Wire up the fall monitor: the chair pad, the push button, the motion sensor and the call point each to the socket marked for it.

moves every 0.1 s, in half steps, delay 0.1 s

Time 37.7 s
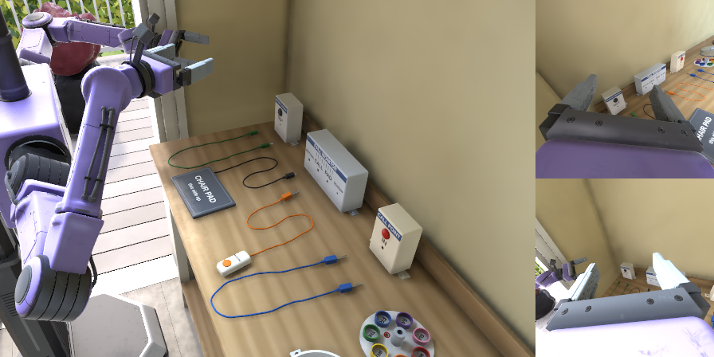C538 R462594465555507583583505444094e421640353 L454633565598507480479539410094e320631600

hold
E508499
E528498
E559495
E592493
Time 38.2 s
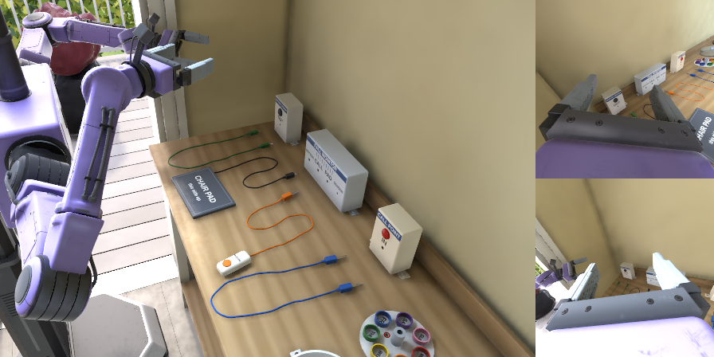C538 R462594465555507583583505444094e421640353 L454633565598507480479539410094e320631600

E621490
E643489
E656488
E659488
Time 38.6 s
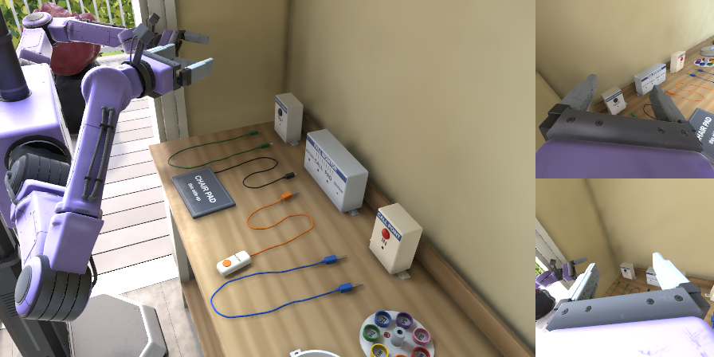C538 R462594465555507583583505444094e421640353 L454633565598507480479539410094e320631600

E650488
E632489
E604491
E570494
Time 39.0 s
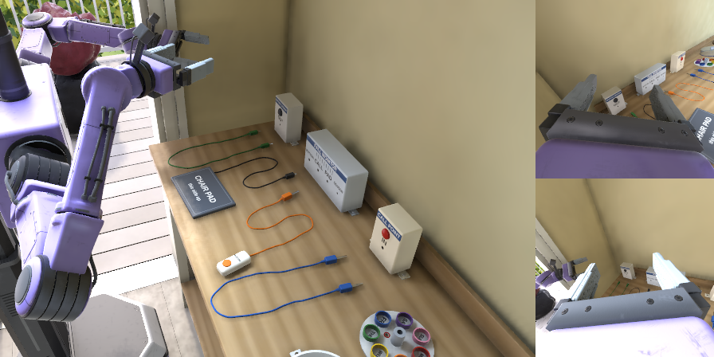C538 R462594465555507583583505444094e421640353 L454633565598507480479539410094e320631600

hold
hold
hold
hold
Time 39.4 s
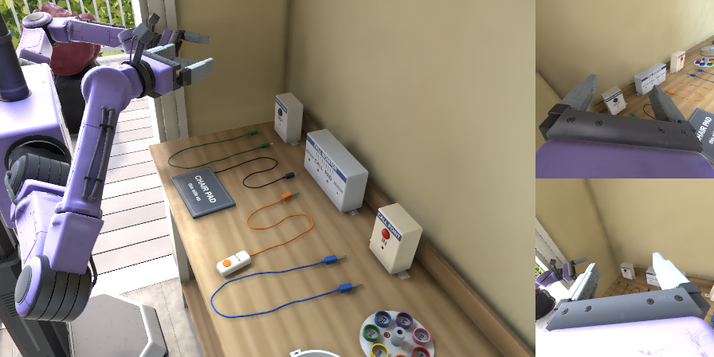C538 R462594465555507583583505444094e421640353 L454633565598507480479539410094e320631600

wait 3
E495501
E477501
E450502
E419503
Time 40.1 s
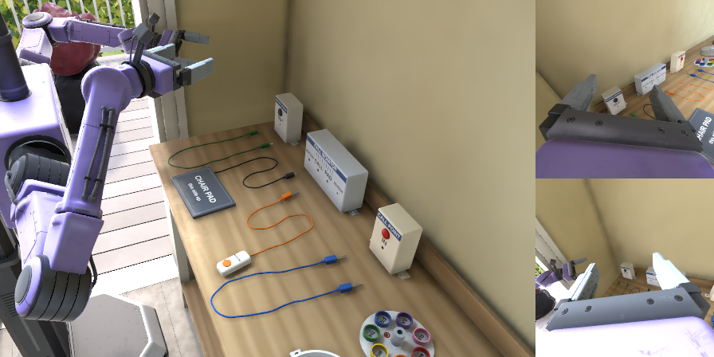C538 R462594465555507583583505444094e421640353 L454633565598507480479539410094e320631600

E389505
E364506
E345507
E334507
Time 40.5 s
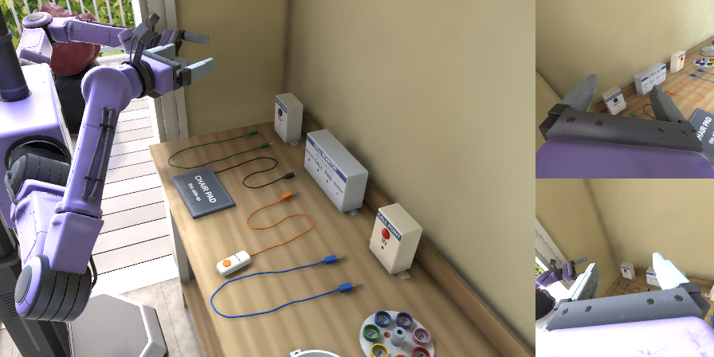C538 R462594465555507583583505444094e421640353 L454633565598507480479539410094e320631600

E331507
E335506
E348506
E368505
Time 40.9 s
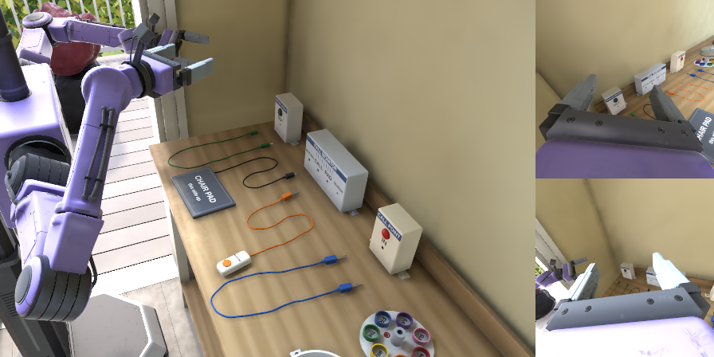C538 R462594465555507583583505444094e421640353 L454633565598507480479539410094e320631600

E394505
E425503
hold
hold
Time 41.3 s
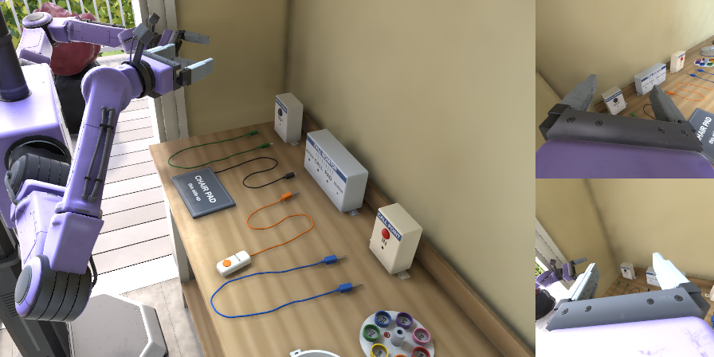C538 R462594465555507583583505444094e421640353 L454633565598507480479539410094e320631600

hold
hold
hold
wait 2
R508512497498502502460 L499498488498500504500
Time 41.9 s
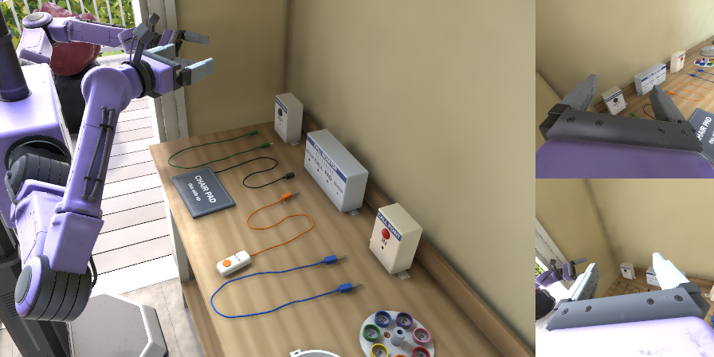C538 R462594465555507583583505444094e421640353 L454633565598507480479539410094e320631600

R517526494496506504460 L497498472495500509500
R537554488493512511460 L494496444490500517500
R552578482490518515476 L493494418487498526500
R568600478486524520500 L490492396484498534500e537424490
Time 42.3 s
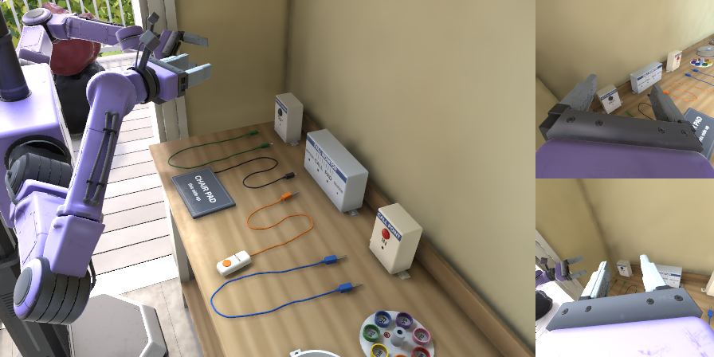C538 R466600464559511580580507440041e420641352 L453633559597512480477534409094e321629599

R575612473484528522500 L487492385483498540500e549420484
R577616473484528522500 L484494379481500543500
R577618473484530522500 L484494379479500541500
R577618473485530524500 L484492383480500539500
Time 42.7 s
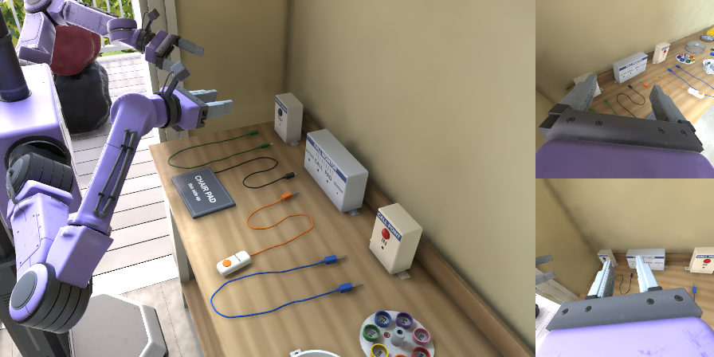C538 R479619460568526569569510428040e419645352 L451631539592533479472518406094e328615597

R577618471483530524500 L486492393482500534500
R577618471483530524500 L489494419487500528500
R575620471483530524500 L492496445490500519500
R575618471483530524500 L497498472
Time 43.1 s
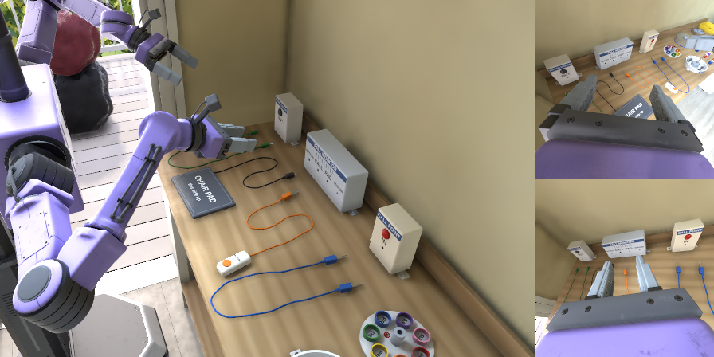C538 R493640455574542553553511416040e420644352 L449630522584548475470502404094e337600590

R573618473483530524500
R573618471483530524500 L500500498
R573618471483530524500
R575616471482530522500
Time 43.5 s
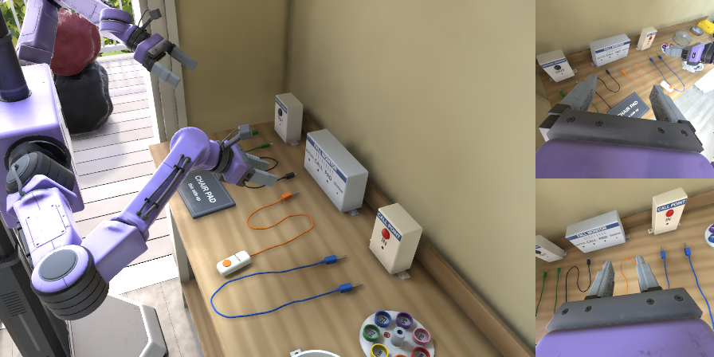C538 R506661450574557534536509407040e427640356 L448630519583550474471500404094e339598588

R573614471482530522500
R567608474484528522500
R561598475486524520500
R548576480490518515500
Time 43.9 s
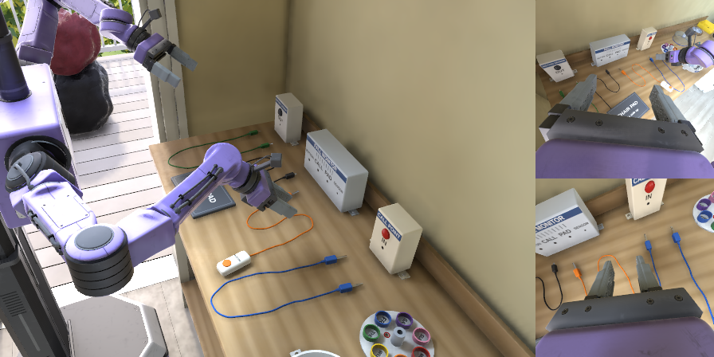C538 R518681445570570515518503402040e436635363 L448630519583550474470500404094e339598588

R533552486493512509500
R517524494496508504500
hold
hold
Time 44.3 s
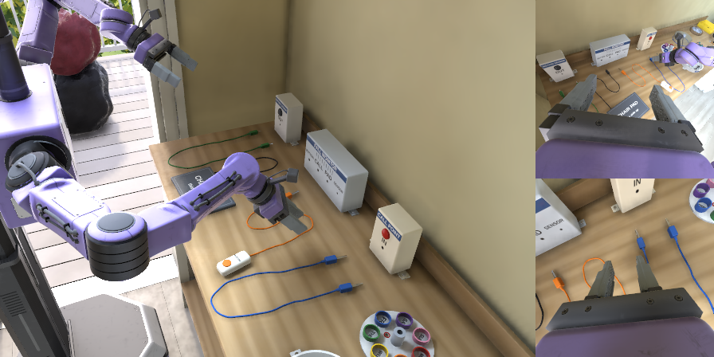C538 R524690442567574507511500401040e442633369 L449630519583550474470500404094e339598588

hold
hold
R500500500 B500500504
B500500515
B500500532
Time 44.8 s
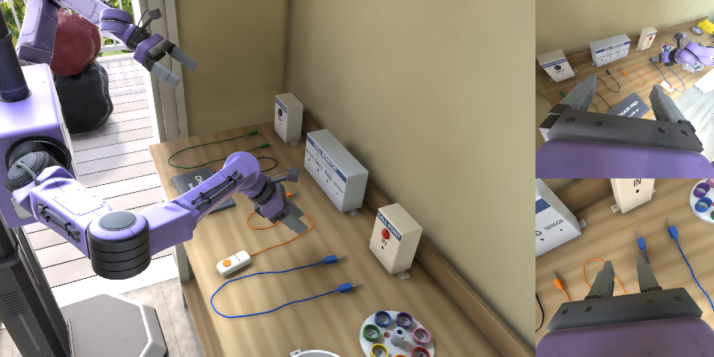C538 R524690443566574507511500401040e443633370 L448630520583550475471500404094e339598588

R498500504 L498500504 B500500548
R498498506 L496500506 B500500560
R498498506 B500500568
B500500572
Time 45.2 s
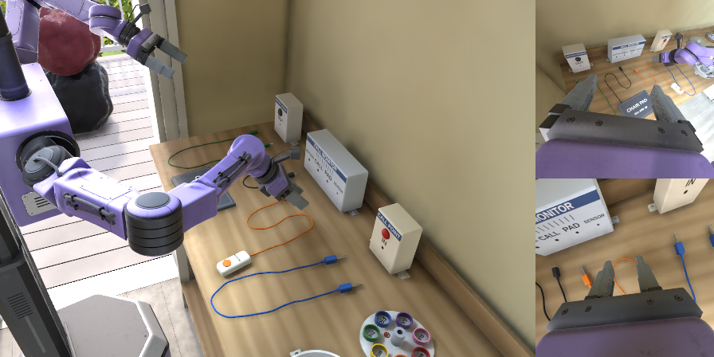C538 R526690470565574517525500403040e454633382 L439630534586550487485500401094e324598586

R500500502 B500500571
R500500500 B500500566
B500500556
B500500543
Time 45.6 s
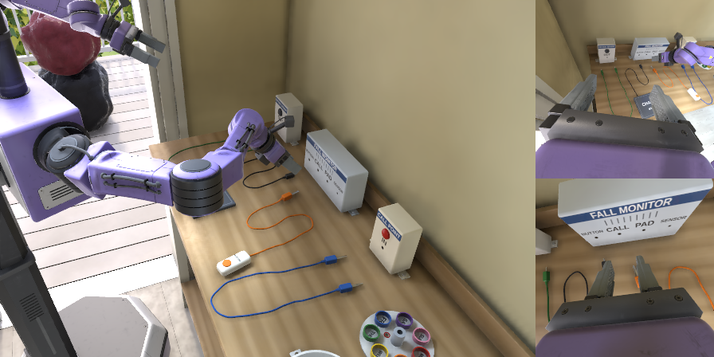C538 R521690509559574530546500411040e472633411 L422630553587550506507500400094e295598577

R501500496 B500500527
hold
R502500494 L503500497
hold
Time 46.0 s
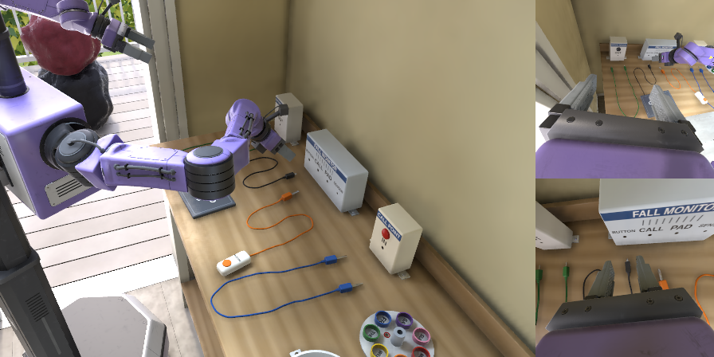C538 R518690517558574533550500414040e474633417 L418630556586550510512500401094e290598574

hold
hold
hold
hold
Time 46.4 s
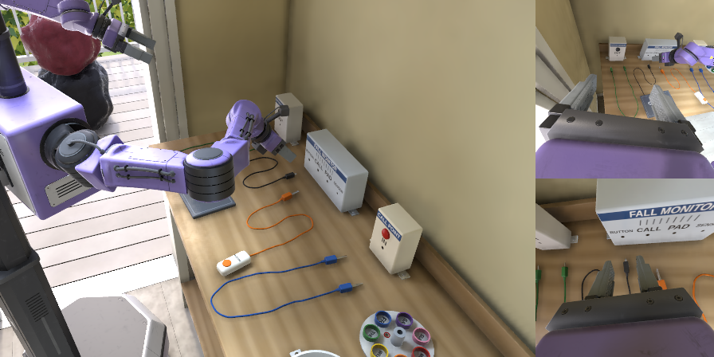C538 R518690516558574533550500413040e474633416 L418630556586550510512500401094e290598574

hold
R502512501
R505528506500502500500
R508554509500504500500
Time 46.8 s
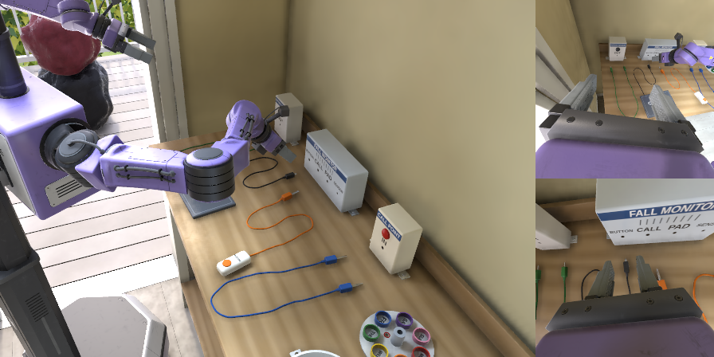C538 R519692516558574533550500413040e474633417 L418630556586550510512500401094e290598574

R512574514500506500500
R511584512500506500500
R508578509
R503562503
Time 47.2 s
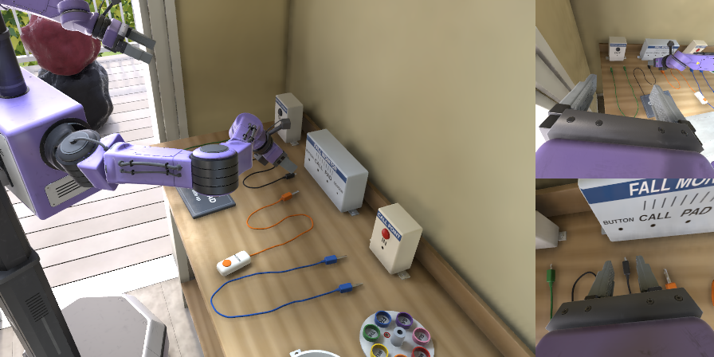C538 R521703518559574531547500412040e476635422 L418630556586550510512500401094e290598574

R499544502
R500526500
hold
hold
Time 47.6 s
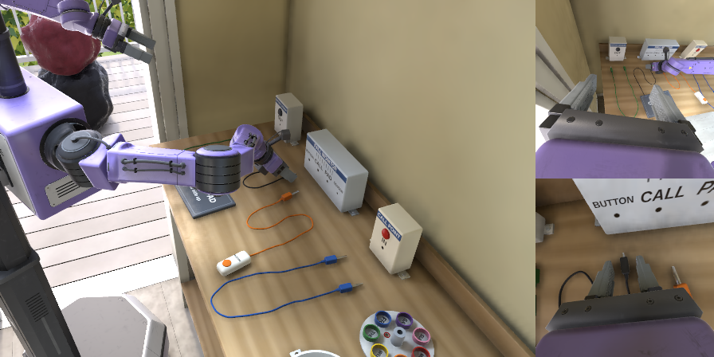C538 R521711519559574531547500412040e477637425 L418630556586550510512500401094e290598574

hold
R498498499500500500460
hold
hold
R500500500
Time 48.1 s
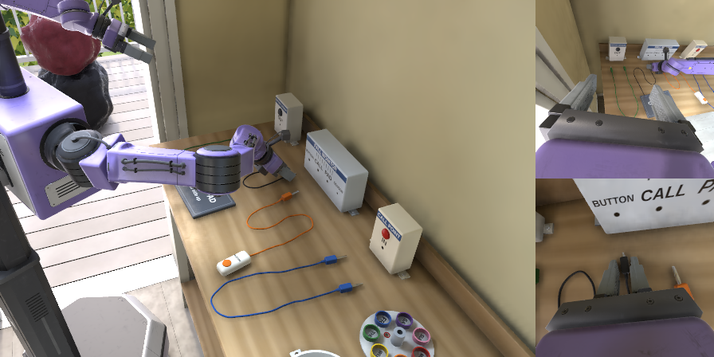C538 R521711519559574531547500412013e477637425 L418630556586550510512500401094e290598574

R500498500
R500488500
R500474500
R501450496500502500500
R502434486
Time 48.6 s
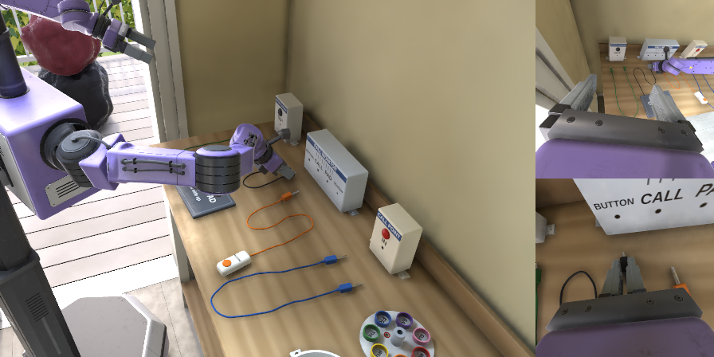C538 R521709519559574531547500412013e477636425 L418630556586550510512500401094e290598574

R508428461500504500500
R513438431500506500500
R520458403500510500500
R526480391500510500500
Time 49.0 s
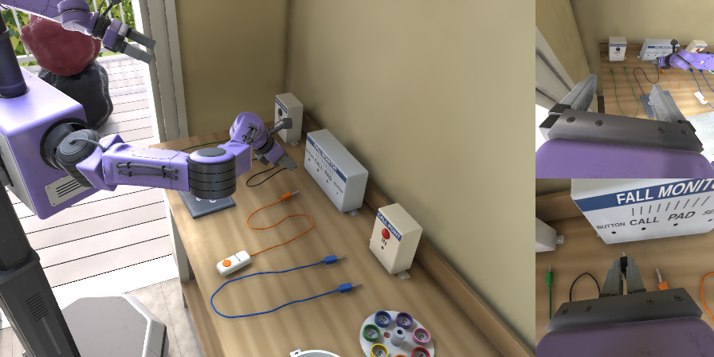C538 R522698513560574530545500411013e474635417 L418630556586550510512500401094e290598574

R535504400500510500500
R543522421
R540530452
R533528475498502499500
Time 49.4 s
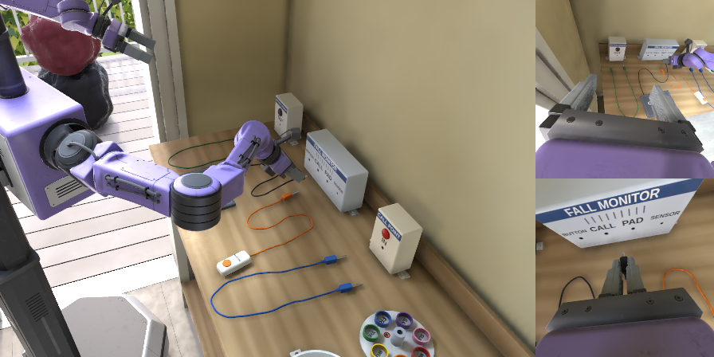C538 R527697496561574527540500408013e468640403 L418630556586550510512500401094e290598574

R519518491500502500500
hold
hold
hold
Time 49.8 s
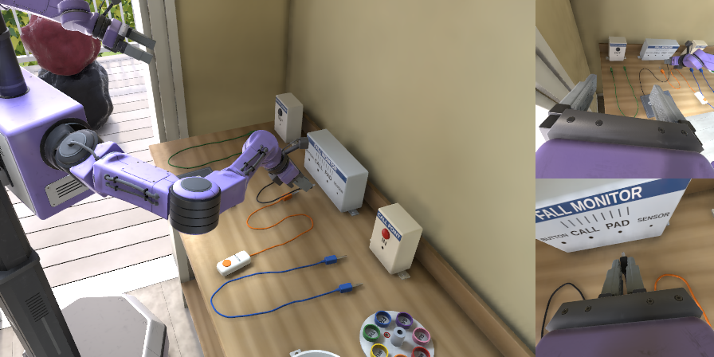C538 R532700493562574526539500408013e468640402 L418630556586550510512500401094e290598574

R509500505
R520500510
R534500517
R544498520
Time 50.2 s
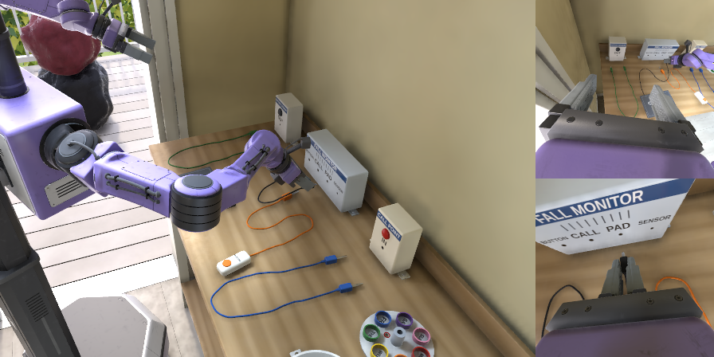C538 R534700494561574526539500408013e469640403 L418630556586550510512500401094e290598574

R542498519
R535498515
R524498510
R519498506
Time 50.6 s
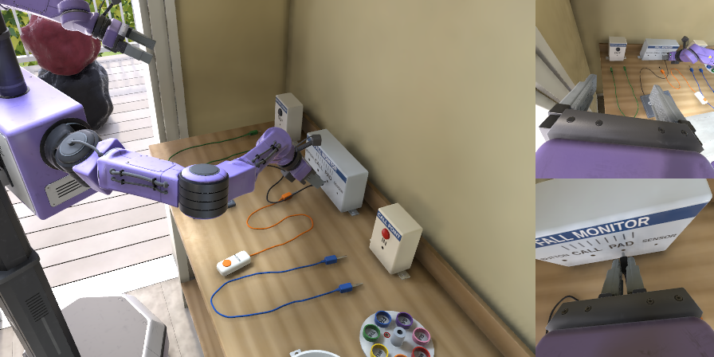C538 R541700497561574526539500408013e472638409 L418630556586550510512500401094e290598574

hold
hold
hold
R513500506
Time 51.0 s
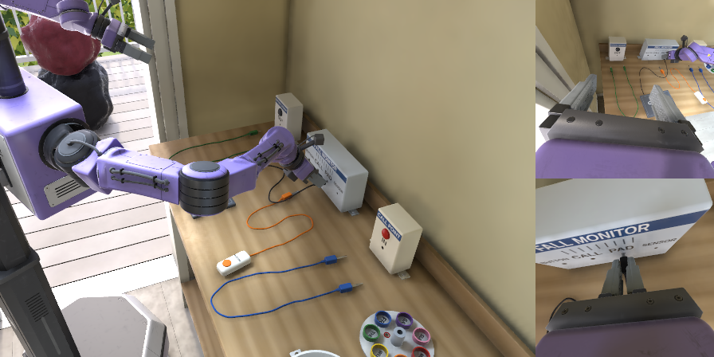C538 R542700497561575526539500408013e472637411 L418630556586550510512500401094e290598574

R519500508
R524500512501500496500
R527500513502500494500
hold
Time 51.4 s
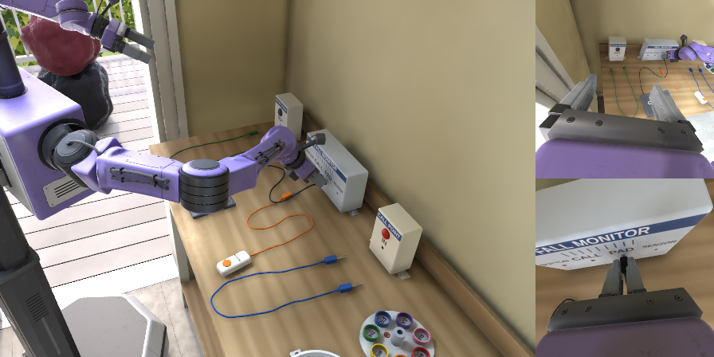C538 R543700497561575526539500408013e473637412 L417630555586550510512500401094e290598574

R522500509
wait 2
R513500506501500496500
R508500502
R502500501501500498500
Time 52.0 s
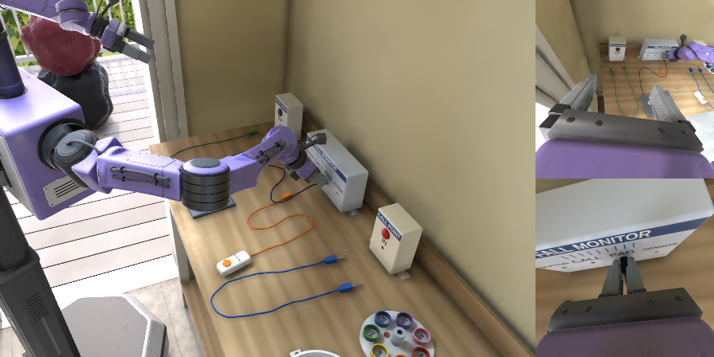C538 R543700498561575526539500408013e473636413 L417630555586550510512500401094e290598574

R496500499
hold
R496500501
hold
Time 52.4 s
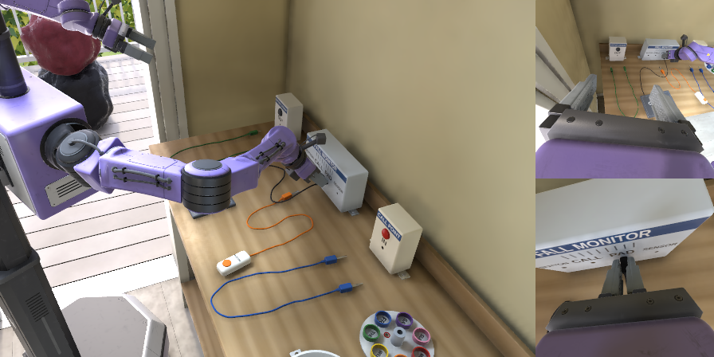C538 R543700498562574526539500408013e473637412 L418630556586550510512500401094e290598574

hold
R496500501499500502527
hold
hold
hold
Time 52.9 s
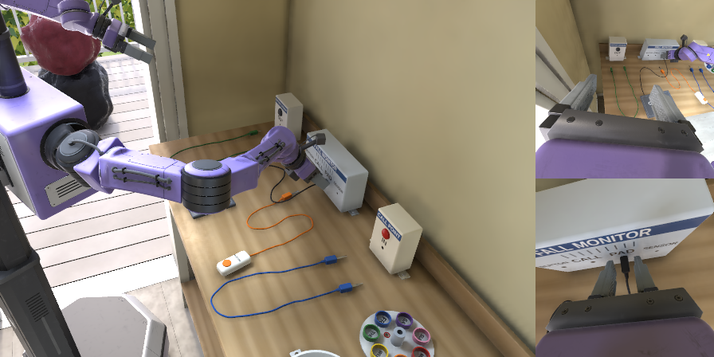C538 R543700498561575525539500408040e473637411 L418630556586550510512500401094e290598574

R496496499
R493488496
R483470493
R473448487
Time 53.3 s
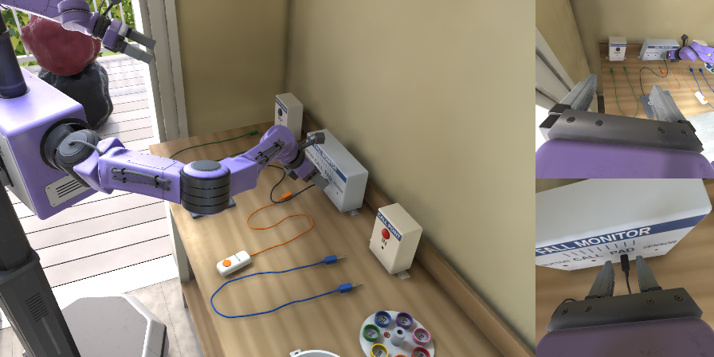C538 R542699497561575526539500408040e472637411 L418630556586550510512500401094e290598574

R454430486500498500500
R436424482500496500500
R417442485500494500500
R401474488499490502500
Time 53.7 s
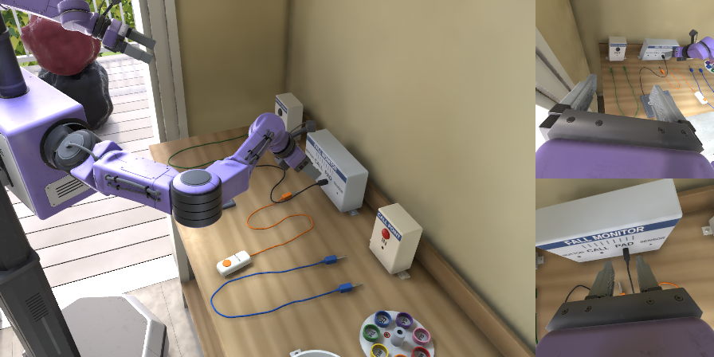C538 R534688495561575527540500408040e469638404 L418630556586550510512500401094e290598574

R399512494499488502500
R409538495499488502500
R430546497499492502500
R453540498499494502500
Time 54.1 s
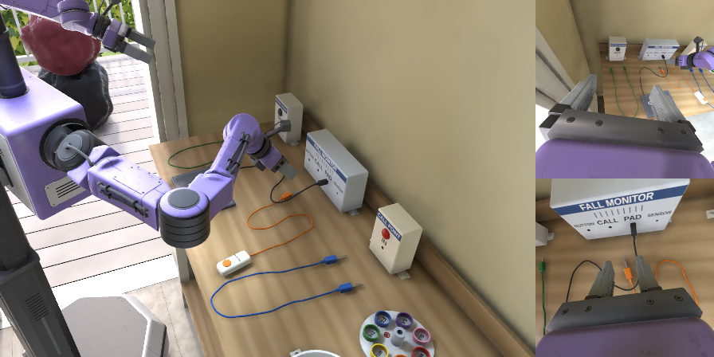C538 R517689493559575530546500411040e464643396 L418630556586550510512500401094e290598574

R473526500
hold
hold
R498500499
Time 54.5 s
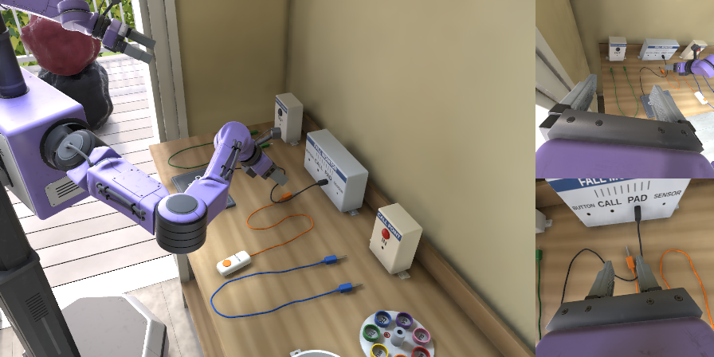C538 R513694493558575531547500412040e463645394 L418630556586550510512500401094e290598574

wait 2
R503502503500496500493
R506506506500490500500
R511516512500480500500
R512526514500474500500
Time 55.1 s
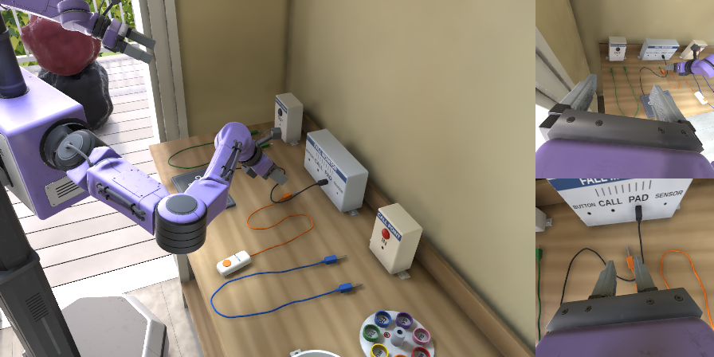C538 R513694493557575532549500413033e462645394 L418630556586550510512500401094e290598574

R512542514500474500500
R509552511500480500500
R508552502500488500500
R511544493
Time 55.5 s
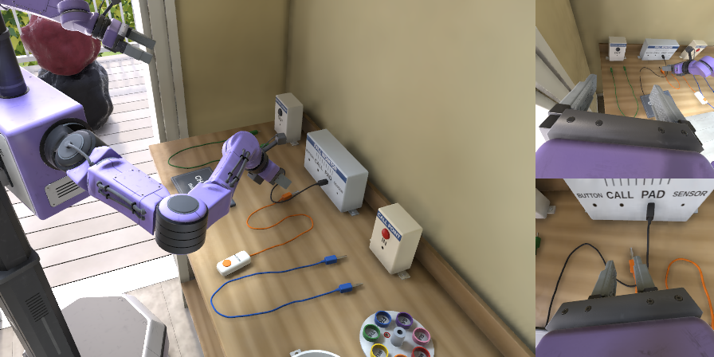C538 R515700496552576540561500421033e463645394 L418630556586550510512500401094e290598574

R511536485
R514528481
R511526485
R505526491
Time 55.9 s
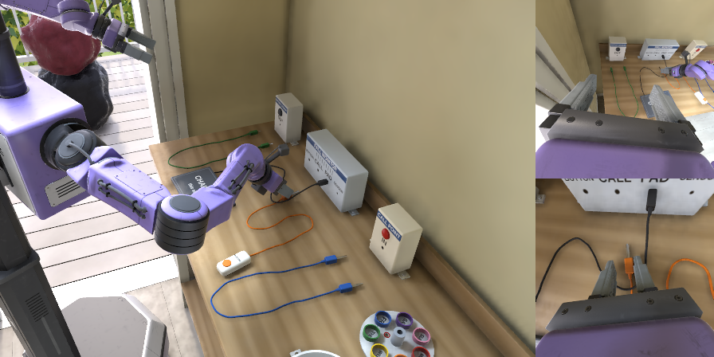C538 R517707494551575541563500423033e462645394 L418630556586550510512500401094e290598574

R501520498
hold
hold
hold
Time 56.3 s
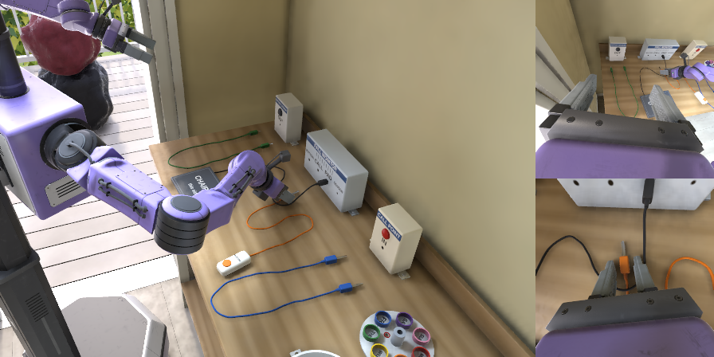C538 R518711493551575542563500423033e463645394 L418630556586550510512500401094e290598574

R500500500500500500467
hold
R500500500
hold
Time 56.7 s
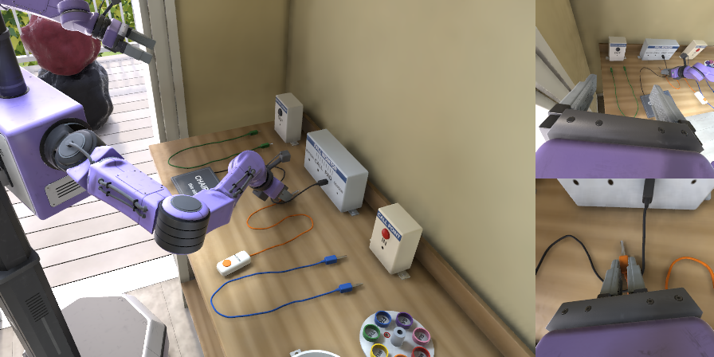C538 R518711493551575542563500423015e463645394 L418630556586550510512500401094e290598574

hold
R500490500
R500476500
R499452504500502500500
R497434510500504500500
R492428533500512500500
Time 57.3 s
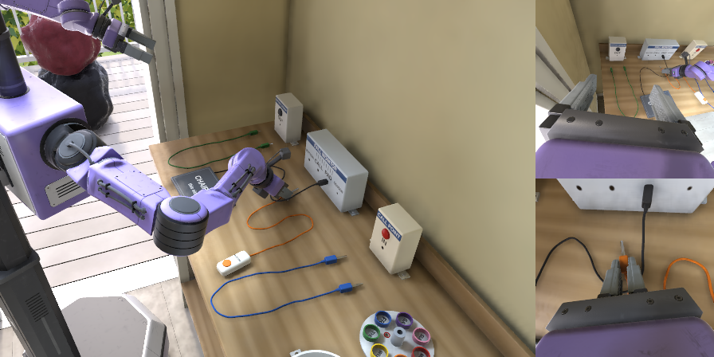C538 R518708493551575541563500422015e462646394 L418630556586550510512500401094e290598574

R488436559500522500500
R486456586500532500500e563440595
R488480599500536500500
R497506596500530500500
